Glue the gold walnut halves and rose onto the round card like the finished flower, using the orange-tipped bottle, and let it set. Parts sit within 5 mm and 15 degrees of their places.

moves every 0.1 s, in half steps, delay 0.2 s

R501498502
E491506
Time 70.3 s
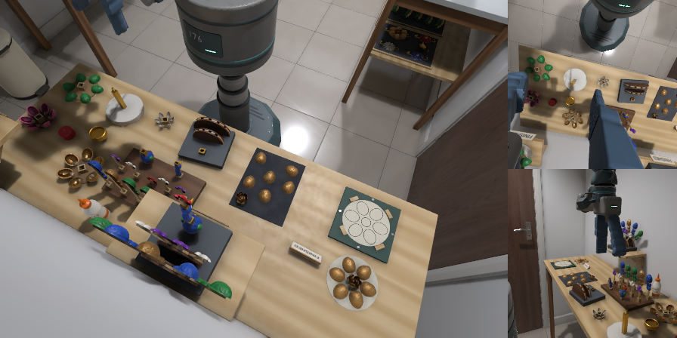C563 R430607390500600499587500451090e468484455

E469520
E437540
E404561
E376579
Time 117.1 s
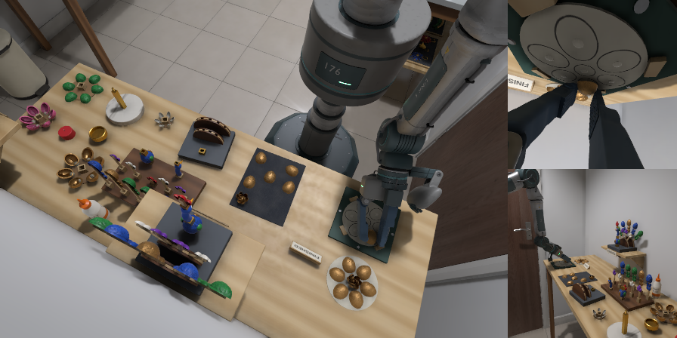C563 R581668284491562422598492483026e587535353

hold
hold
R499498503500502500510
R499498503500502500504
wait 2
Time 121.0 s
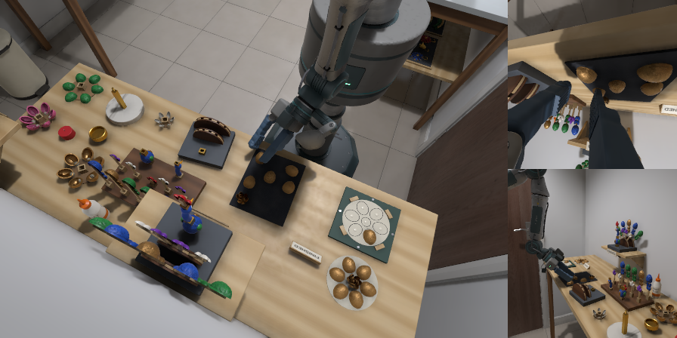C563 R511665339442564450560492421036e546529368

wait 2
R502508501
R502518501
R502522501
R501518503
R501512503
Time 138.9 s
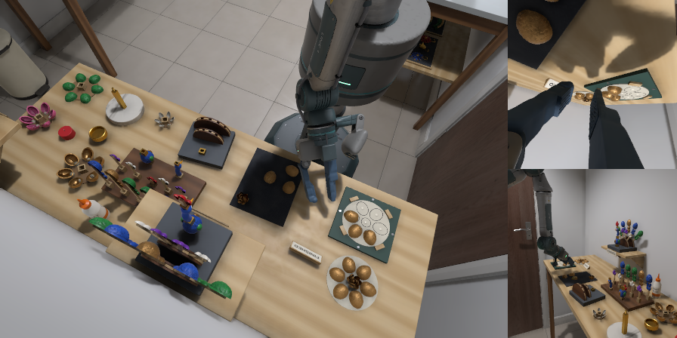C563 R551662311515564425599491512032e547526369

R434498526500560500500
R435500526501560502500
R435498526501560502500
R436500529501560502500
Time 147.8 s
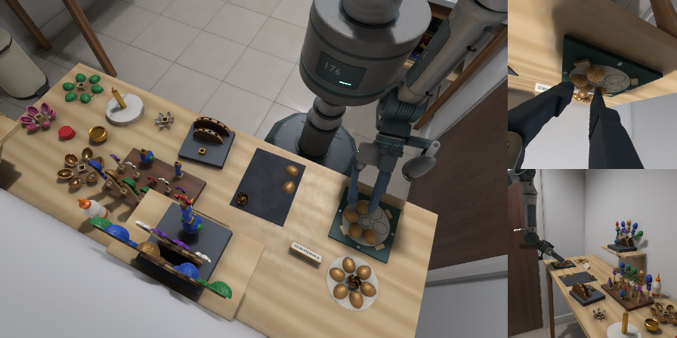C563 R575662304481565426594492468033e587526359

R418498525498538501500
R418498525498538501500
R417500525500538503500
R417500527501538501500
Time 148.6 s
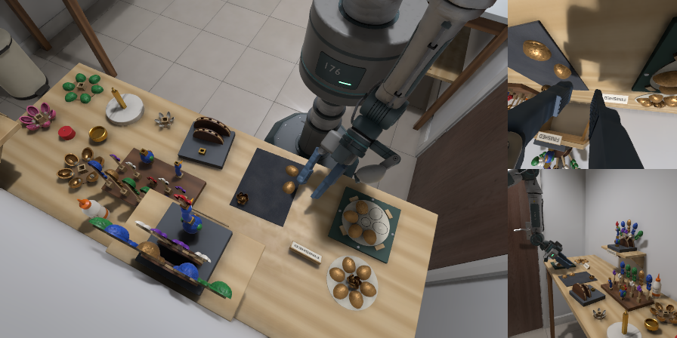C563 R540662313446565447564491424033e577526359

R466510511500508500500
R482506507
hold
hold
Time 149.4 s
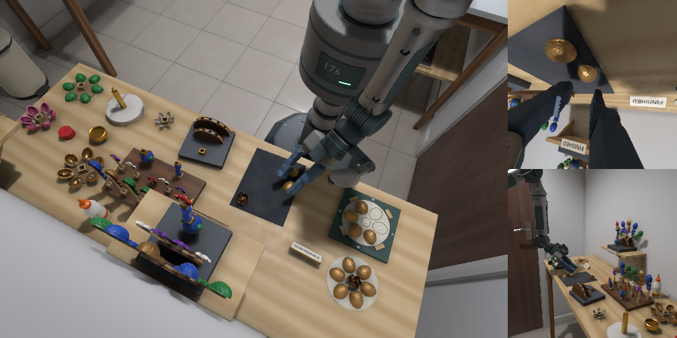C563 R528665317438565455553491415033e571529358

hold
R501508503
R503520503
R503524503
R501518503
R498510504
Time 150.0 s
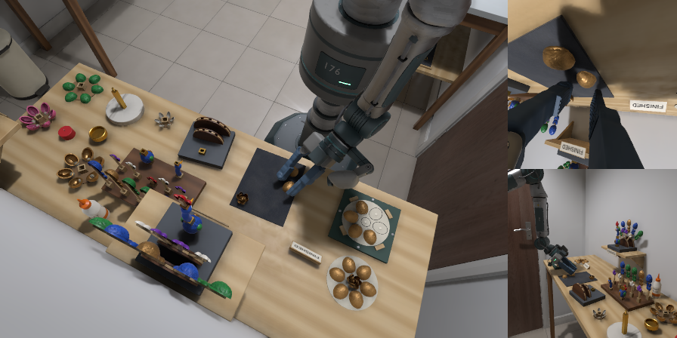C563 R528668317438565455553491415033e571531357

R499504502
hold
hold
R499500502500500500487
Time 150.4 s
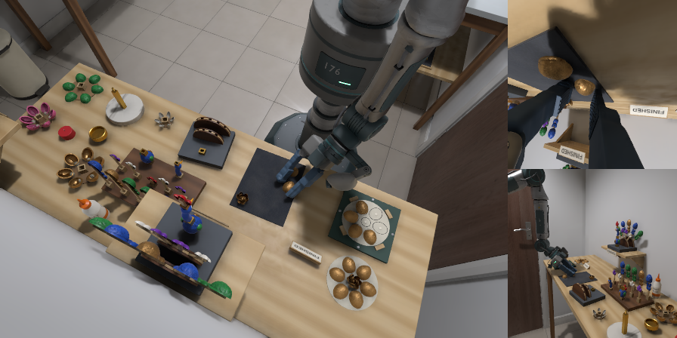C563 R528670317438565455553491415033e570534355

hold
hold
hold
hold
hold
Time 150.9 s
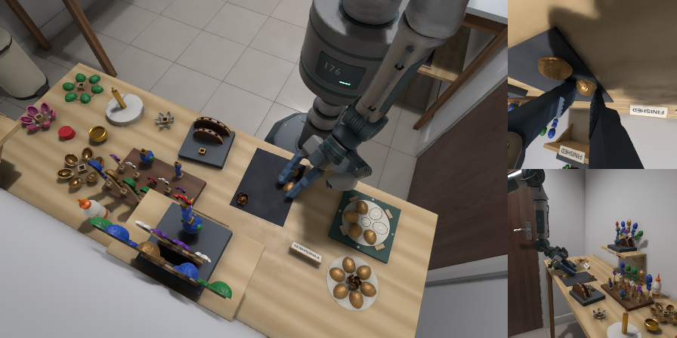C563 R528670317438565455553491415027e570534355

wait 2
R499480502
R501462503
R511452500500502500500
R525456493500504500500
R553472483500510500500
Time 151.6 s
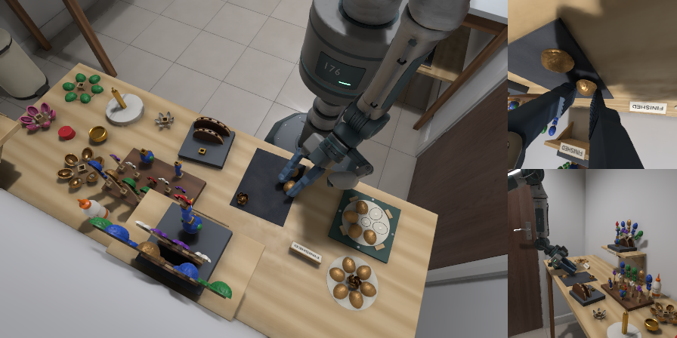C563 R528667317438565455553491415027e571531357

R578488474499514502500
R595496470501516503500
R597498471500516500500
R596496471500516500500
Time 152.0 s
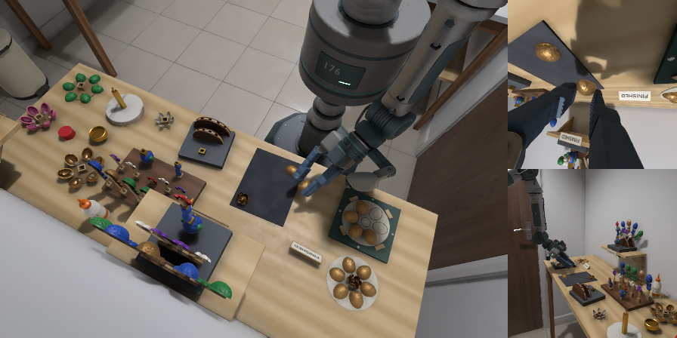C563 R539661313436564459547491412027e582526359

R595496470500514500500
R595496470500514500500
R591498473498514500500
R579500476498514498500
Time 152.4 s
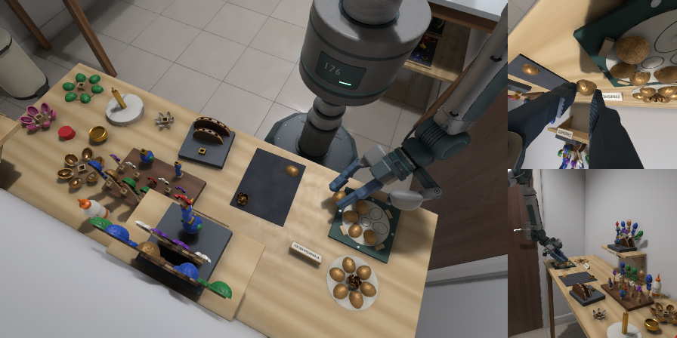C563 R560661306431564467537492407027e601529358

R564502481500510498500
R545508486
R529510492
R514508498498500500500
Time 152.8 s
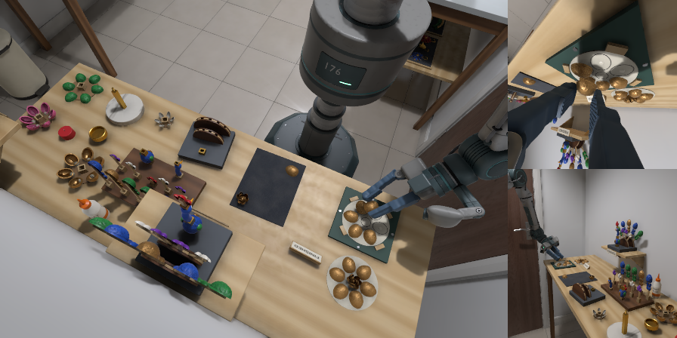C563 R578661301428565474527492404027e613534357

R504500501
hold
hold
hold
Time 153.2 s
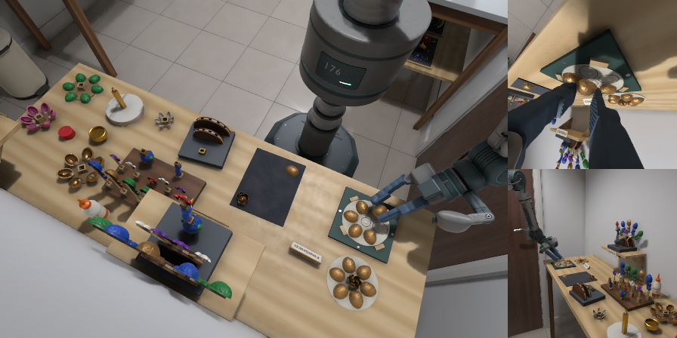C563 R582663299428564474527491404027e616537357

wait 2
R499508504
R501518506
R501520504
R502518502500500500500
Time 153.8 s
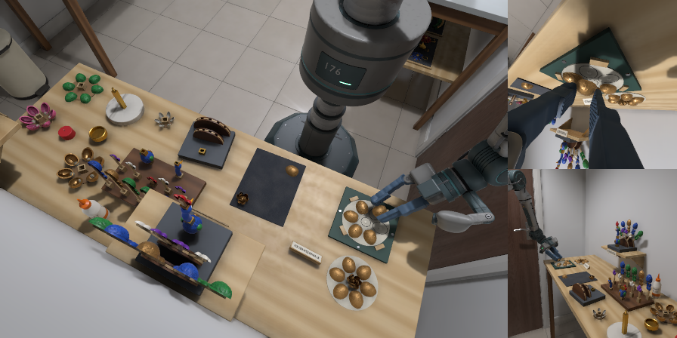C563 R582664299428565474527491404027e616537357

R500512502
R499508504
R498504504
hold
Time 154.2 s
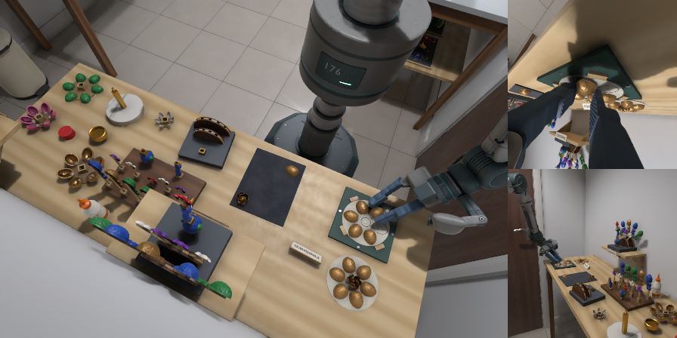C563 R582668300428564474527492404027e617541355

hold
hold
R500498502500500500510
R500498502500500500504
hold
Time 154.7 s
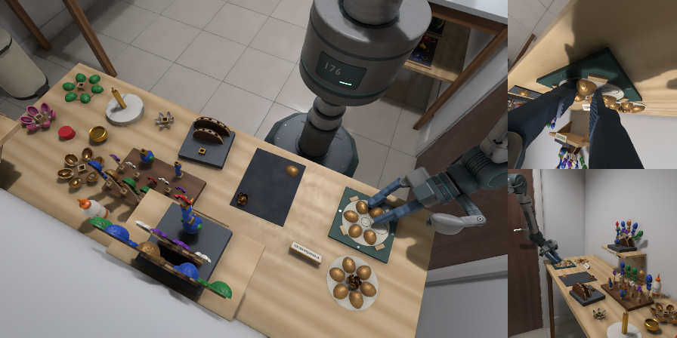C563 R582669300428565474527491404027e617541355

hold
R497498504
hold
R498496502
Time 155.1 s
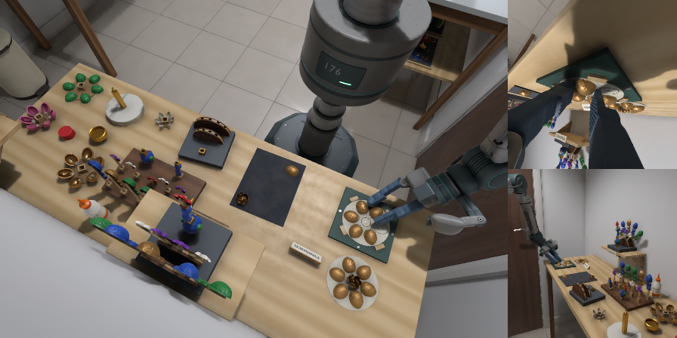C563 R582669300428565474527492404031e617541355

R500480502
R496462501500500500506
R477460505500496500500
R451468507500492500500
R424482511502488502500
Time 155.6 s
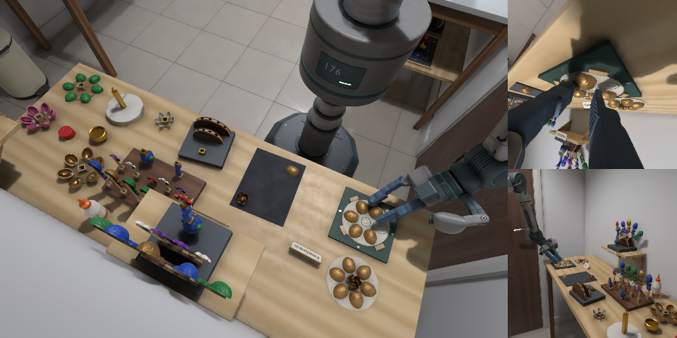C563 R582665300428565474527492404031e616538356

R405492512502486502500
R397498514502484502500
R396498514500482502500
R396496514499482502500
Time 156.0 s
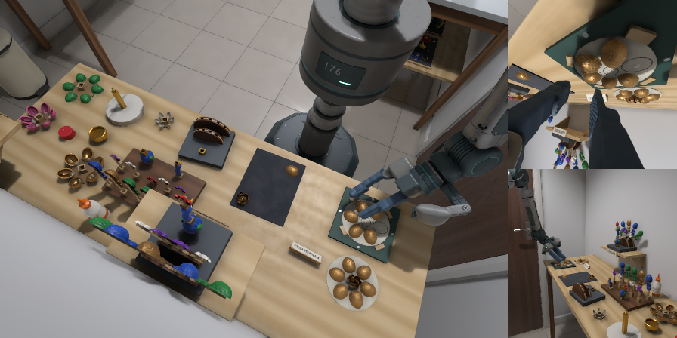C563 R567662301430564469535493407037e606532357

R396496515502482501500
R396498516501484503500
R396498515501484503500
R399498514501482503500
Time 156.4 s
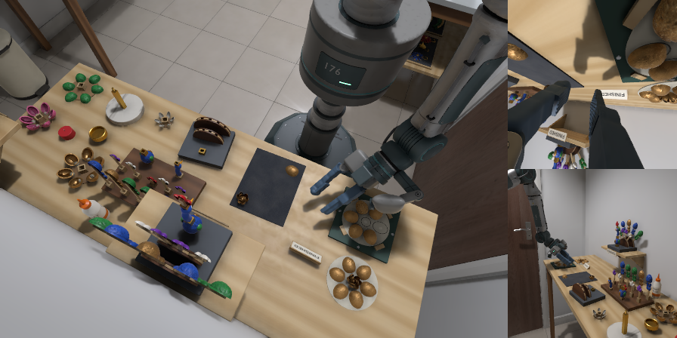C563 R545662304434564460547494412037e588529357

R399496514499482502500
R398498514499484502500
R401498513501484503500
R414500511501486503500
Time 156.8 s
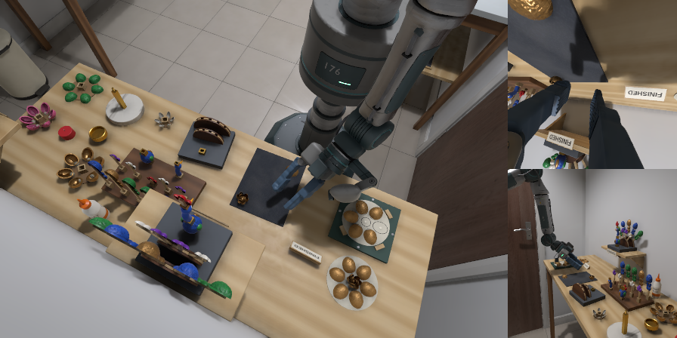C563 R522662306438563453558496419037e568529359

R430502512499490502500
R451508508500494500500
R468510505
R485506503
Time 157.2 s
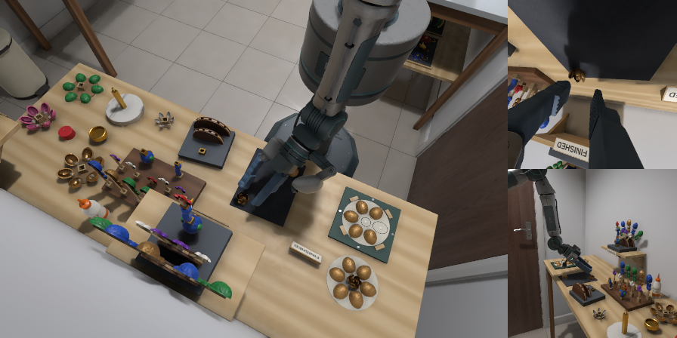C563 R504662309442562447566497425037e551530364

hold
R502498501
hold
hold
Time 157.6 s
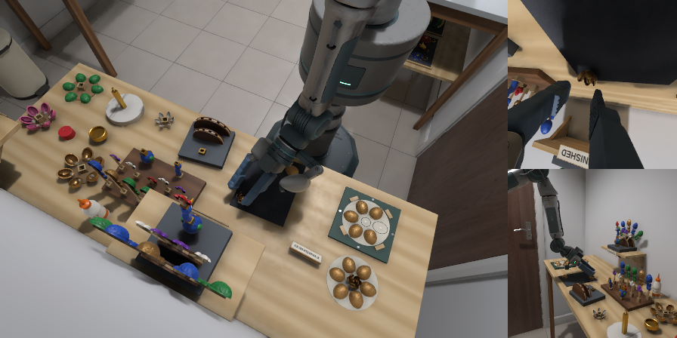C563 R499664309443562446567497426037e547532365

hold
hold
R502498501
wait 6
R500508500
R500518497
R500522497
R498518499
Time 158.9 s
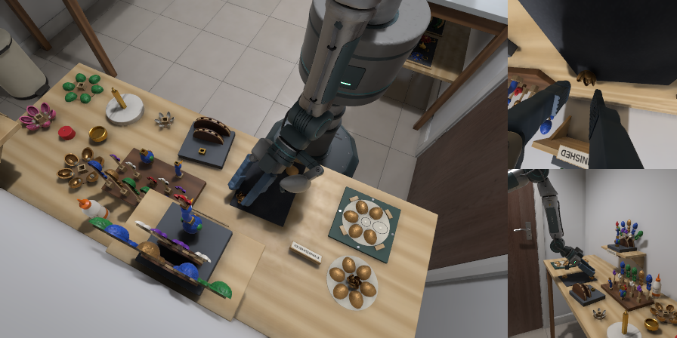C563 R499665309443562447567497426037e547533365

R500512503
R500504503
hold
R502498501500500500488
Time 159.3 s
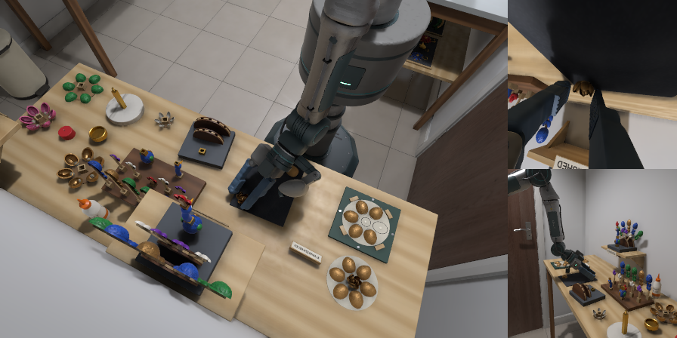C563 R499670308443562447567497426037e546537363

hold
hold
hold
hold
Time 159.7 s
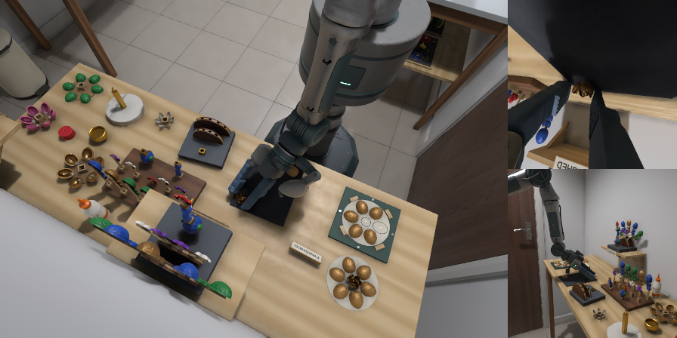C563 R499670308443562447567497426031e546537363

hold
R500478503
R502460501
R513452500
R529458495
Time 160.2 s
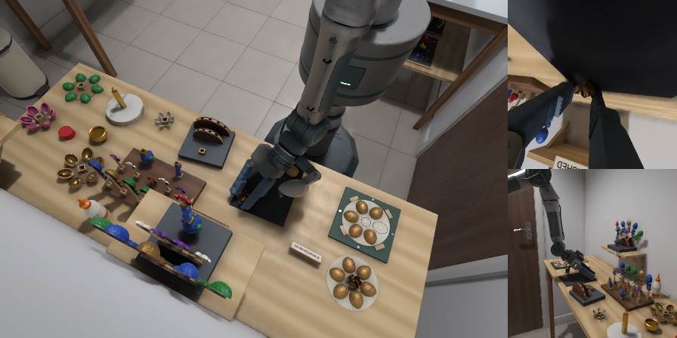C563 R499669308443562447567497426030e546536363

R559474491499498502500
R587488485
R601496483500498500500
R603496481500498500500
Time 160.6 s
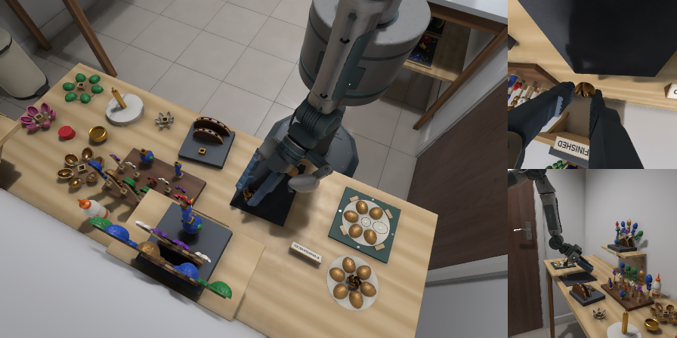C563 R505660307443562446567497426030e553529365

R605498483500496500500
R605498483
R604496483
R601496484500498500500
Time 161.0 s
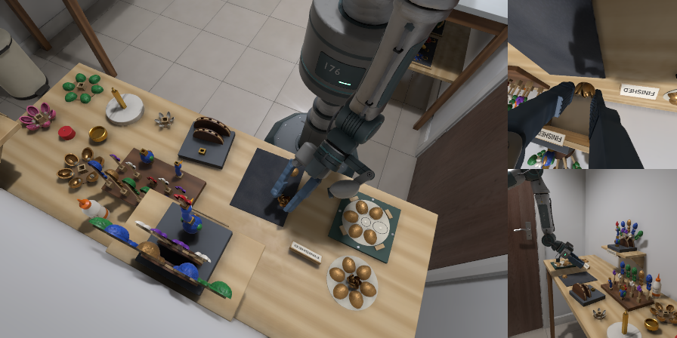C563 R527660303444562445568497427030e569528360

R601496483500496500500
R602496483
R601496482500496500500
R597498484
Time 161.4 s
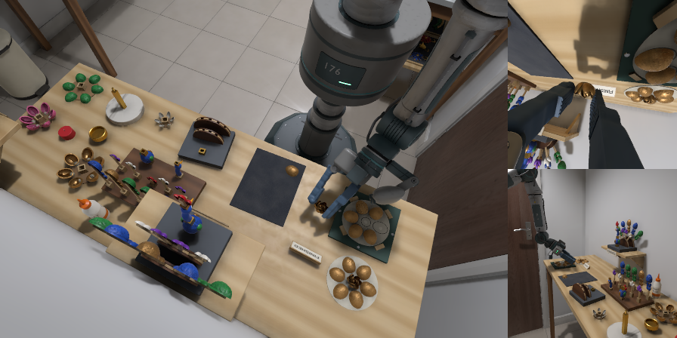C563 R550660299445562444569497428030e586528358

R583500486
R569504490500498497500
R549508494
R531510496
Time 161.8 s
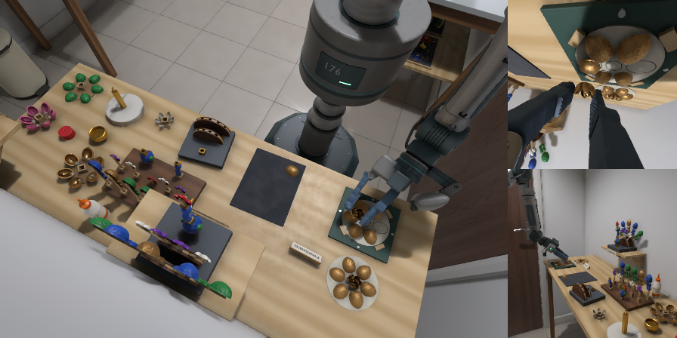C563 R570660295445562444570498429030e602529358

R515506498
hold
hold
hold
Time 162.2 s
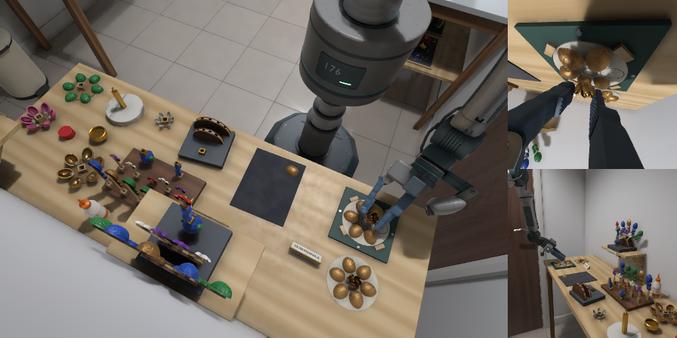C563 R578662294446562443571497430030e607531358

hold
hold
R497498503
hold
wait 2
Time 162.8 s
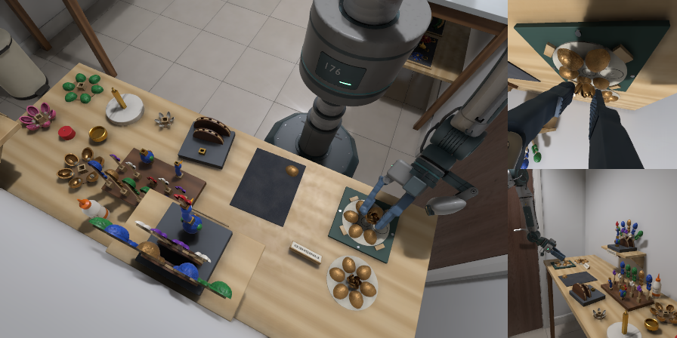C563 R578662294447563443571497430030e607531358

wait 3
R500506503
R500516503
R500520503
R500516503
R500512503
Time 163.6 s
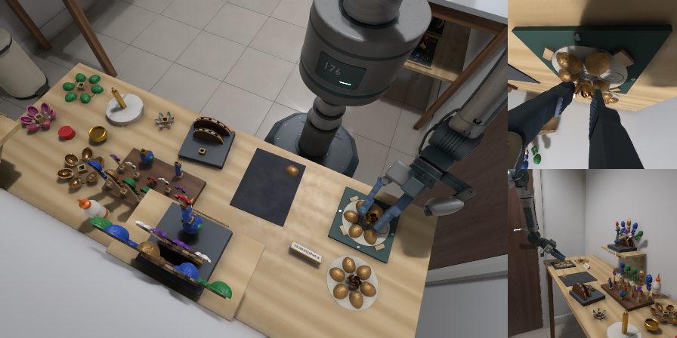C563 R578664294447563443571497430030e607533357

R500508503
R500504503
hold
hold
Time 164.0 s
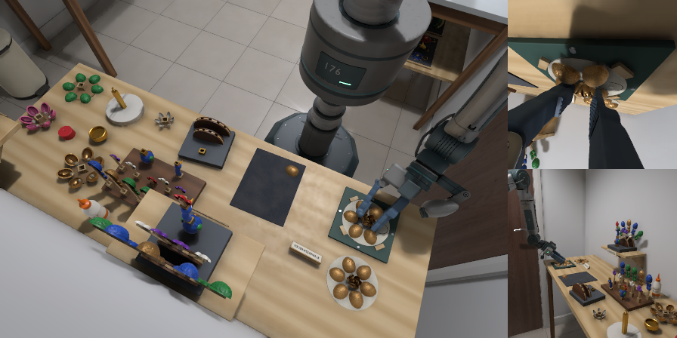C563 R578668294446562443571497430030e608536355

R499498501500500500510
R499498501500500500505
hold
hold
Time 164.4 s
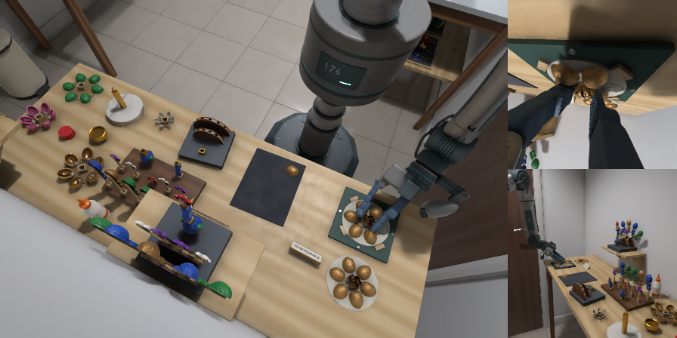C563 R578668294447562443571497430036e608536355

hold
hold
R500494503
R500478503
R495462506500504500497
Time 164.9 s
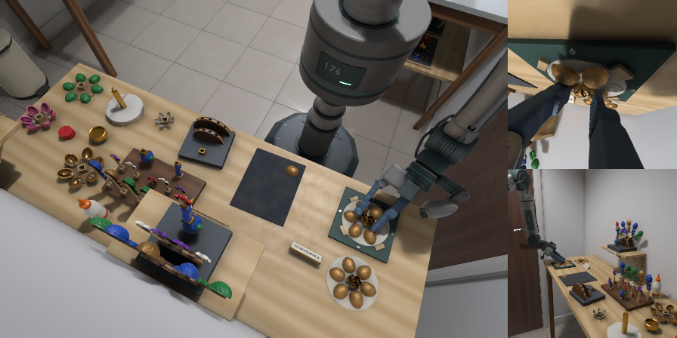C563 R578668294446563443571497430035e608536355

R473462521500520497500
R445476540501538496500
R426490554501550493500
R419496561500556493500
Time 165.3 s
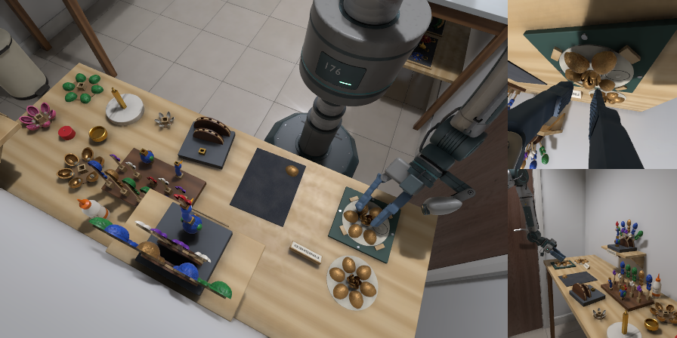C563 R575662297442563449564496423032e607531357

R416498567499560493500
R415500567498562493500
R416500566500562492500
R416500567499562492500
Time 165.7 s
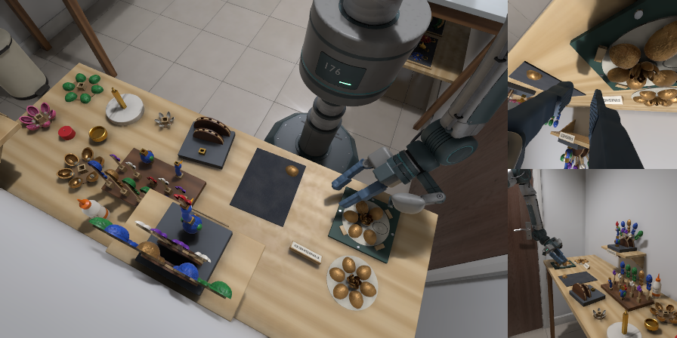C563 R557662309430567475527493404032e600529358

R418498566496562494500
R422500566495560495500
R429502560497552495500
R439504552498542494500
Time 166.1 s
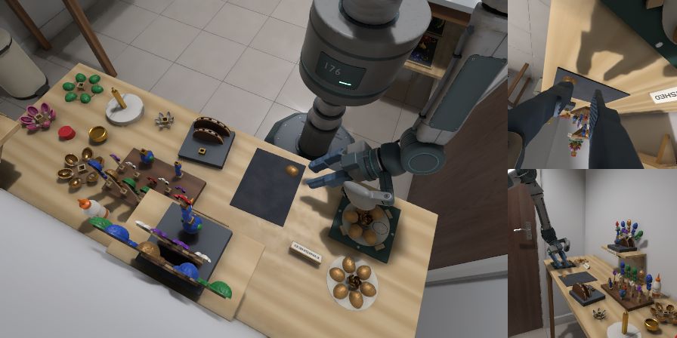C563 R540662323430571506482491402032e588529357

R456508537499524498500
R470512524500510500500
R485508514
hold
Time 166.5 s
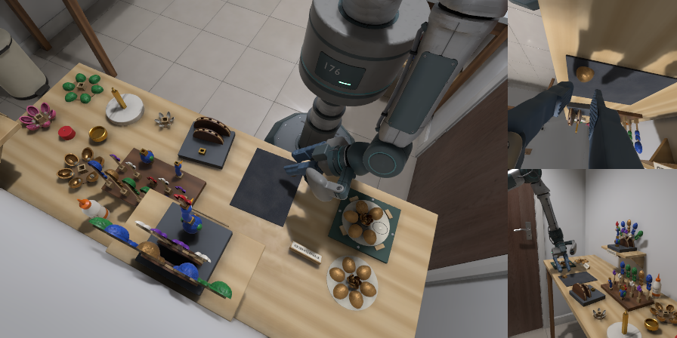C563 R528664332436574522457490410032e576530357

hold
hold
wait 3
R499510503
R502522503
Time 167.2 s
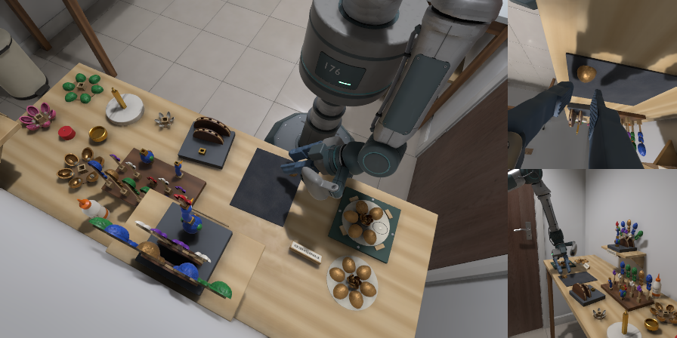C563 R527665333436574523457491410032e574531357

R502524503
R499518503
R499510503
R499506503
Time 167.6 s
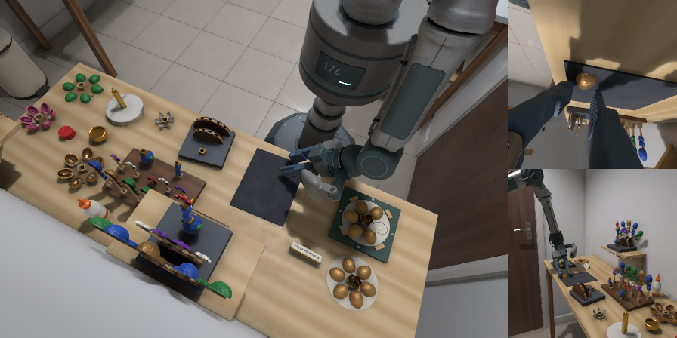C563 R527669333436574523457491410032e574534355

hold
hold
R499500503499498498487
hold
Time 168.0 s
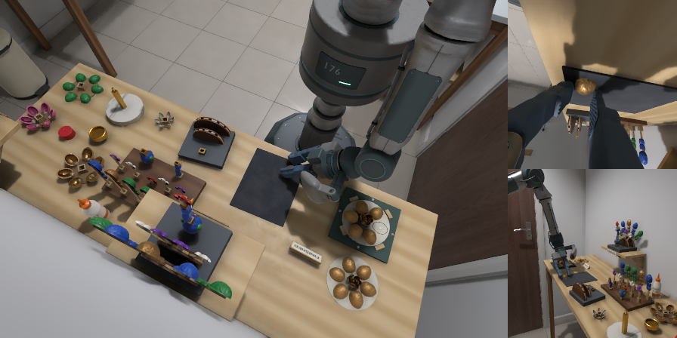C563 R527671334436574523457490410032e574535354

hold
hold
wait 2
R499480503
R499460503
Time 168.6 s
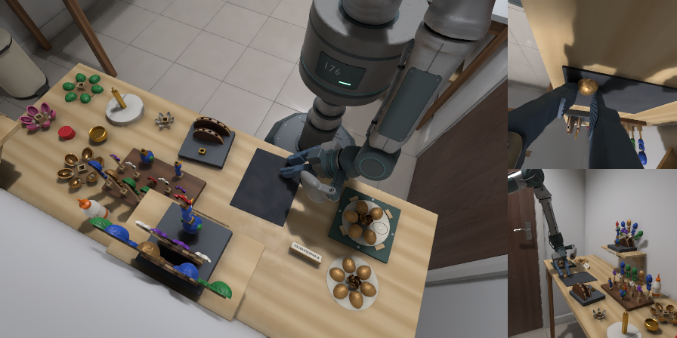C563 R527671333436574522458490410025e574535354

R501444502
R501440502500498500500
R508444495501486502500
R515454490501470502500
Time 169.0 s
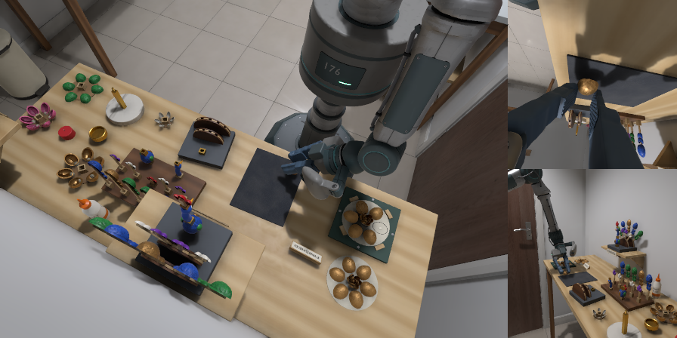C563 R527664333437574522458490410025e575529358

R524470482498456501500
R531488476499446498500
R536498476500442500500
R537498476500440500500
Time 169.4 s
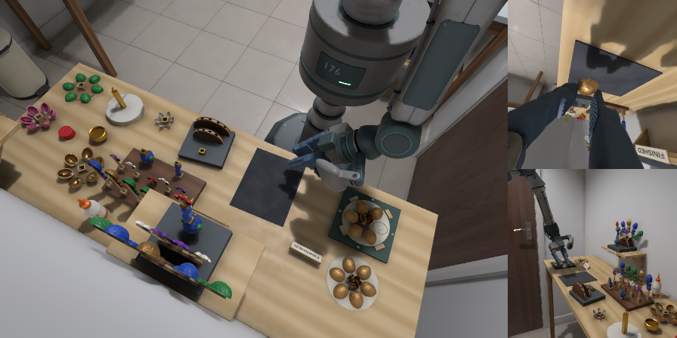C563 R530655331433574509477490403025e579520363

R537498476500440498500
R535498475500440498500
R536498475498440498500
R538498475498440498500
